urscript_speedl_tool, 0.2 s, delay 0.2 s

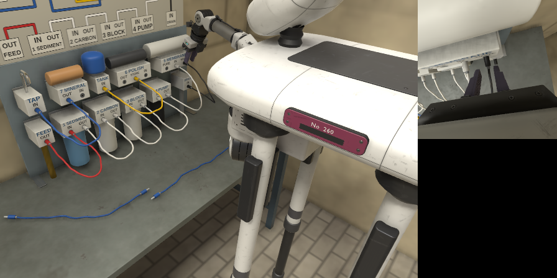R -76 498 1430, -30 91 29, 69 -1 73, 28. Base. Camera 855, 2 55 83, 100 -3 0

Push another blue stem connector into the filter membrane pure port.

speedl(in_tool([-0.218, -0.101, -0.148, -0.24, 0.02, 0.51]), a=5)
rq_move(189)
set_base([0.000, 0.000, 0.00])
